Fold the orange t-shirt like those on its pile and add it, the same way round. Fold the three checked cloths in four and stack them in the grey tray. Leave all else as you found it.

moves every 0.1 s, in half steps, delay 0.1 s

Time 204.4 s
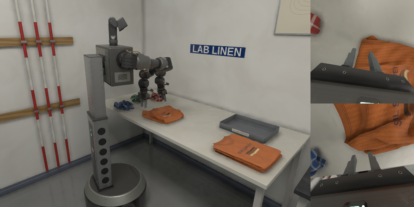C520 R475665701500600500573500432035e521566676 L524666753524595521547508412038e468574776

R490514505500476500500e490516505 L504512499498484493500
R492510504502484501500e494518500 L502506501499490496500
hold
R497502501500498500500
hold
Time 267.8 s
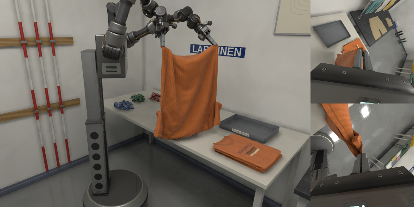C520 R512522576507585447538449423002e469439567 L600522610566566464490460409005e511487677

R544458520499486468500 L530458545510486484500
R542460520499486468500 L528462546509486486500
R543462522499486468500 L527464548510486484500
R544466520499486468500 L529468549509486486500
R544472520500486477500e486498510 L531472550503486491500
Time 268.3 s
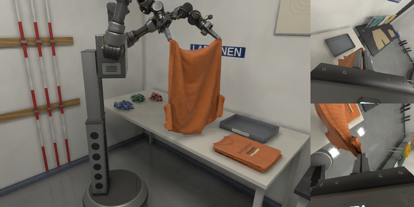C520 R523512581537578449532438428002e461437569 L608512621578559478497469405005e509483676

R543474522501488485500 L532474548498488495500
R543476522501490492500 L529476549492490497500
R545478523502492494500e521506506 L526478550490492498500
R545480523501492496500e526506505 L527480555489492500500
R545480523501492496500 L527478555489492500500
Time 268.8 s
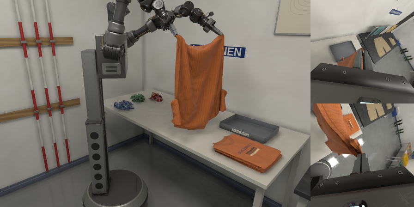C520 R534506586549574454531436430002e463438571 L615506633581556483504466406005e509483678

R545480523501490496500 L527480555489492500500
R545482523502490494500 L524482556489492500500
R547482524502490494500 L526484558489492500500
R549484524502492494500 L525484560491492501500e504512484
R549486524501492496500 L527486561491492501500e504514484
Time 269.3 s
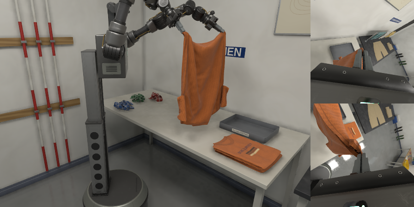C520 R544502591554573458534436432002e467439574 L621502644581556483510458410005e510484679

R551490523501492496500 L527488561489492500500e505512498
R547492522501492496500 L524490556489492500500e507510509
R540494519501492496500 L520494550491494501500e508510514
R527496514 L512496536496496501500e505508508
R516498510 L506498524e504508506
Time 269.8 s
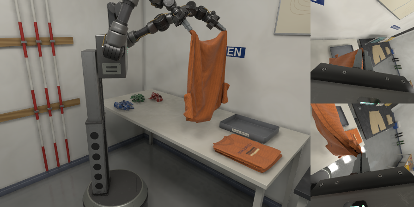C520 R555500596558573462537436433002e473441577 L627500658582555484516452414005e511487678

R507498505501498498500 L503496510498498499500e501504503
Le502502501
hold
hold
hold
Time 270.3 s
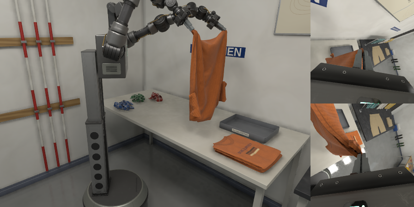C520 R558500597559572464537436433002e474442578 L628500661582555484517450415005e512488679

hold
hold
R497500501 L499500502
R497500501
hold
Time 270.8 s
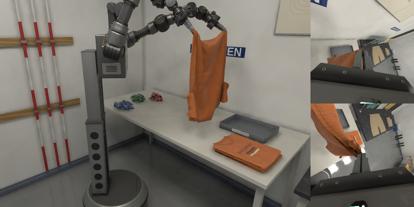C520 R558500597559572464537436433002e474442578 L628500661582555484517450415005e512488679

L500500500
hold
hold
hold
hold
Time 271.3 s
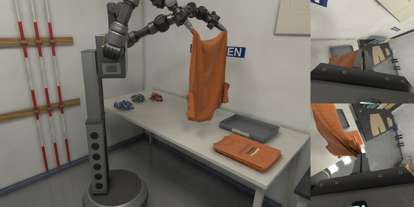C520 R558500597559572464537436433002e474442578 L628500661582555484517450415005e512488679

hold
hold
hold
hold
hold
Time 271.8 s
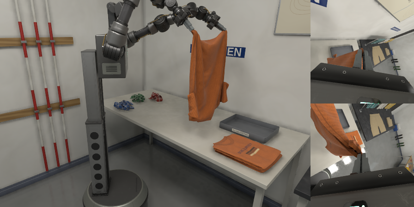C520 R558500597559572464537436433002e474442578 L628500661582555484517450415005e512488679

hold
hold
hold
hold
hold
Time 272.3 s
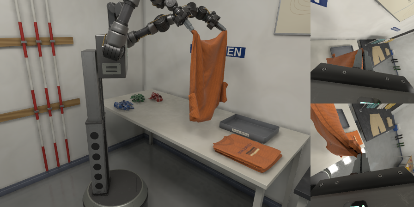C520 R558500597559572464537436433002e474442578 L628500661582555484517450415005e512488679

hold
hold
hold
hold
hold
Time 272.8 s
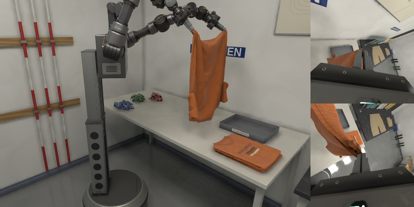C520 R558500597559572464537436433002e474442578 L628500661582555484517450415005e512488679

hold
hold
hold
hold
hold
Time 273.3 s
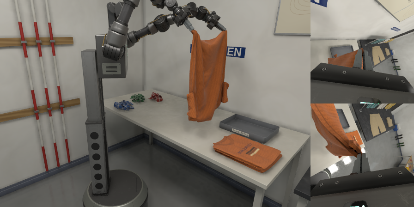C520 R558500597559572464537436433002e474442578 L628500661582555484517450415005e512488679

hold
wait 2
R496500499497500501500
R495500496495500502500 Le499494508
R492500493493500506500 L499500502
R488500491493500508500 L501500503e497492514
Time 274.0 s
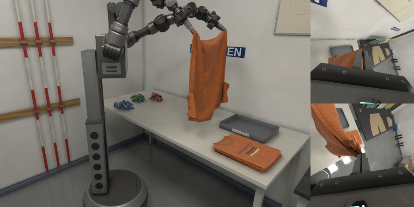C520 R557500597558572462538435434002e474442579 L628500661582555484517450415005e512487680

R485500488490500511500 L501500503e499498508
R482502485487500512500 L501502503e501500504
R483502483486500514500 L501502503e502502501
R482502485486500514500 Le502502501
R484502486486500514500 L502502501
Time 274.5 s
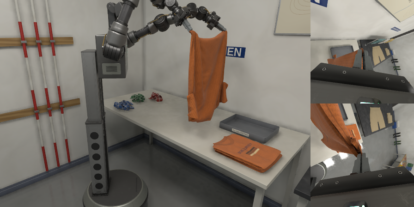C520 R554501594552574457544434439002e473442581 L629501662582555484517450415005e512487681

R485502488487502512500 L502502501
R488502491490502509500
R493500495 L501500503
R496500494497500503500
hold
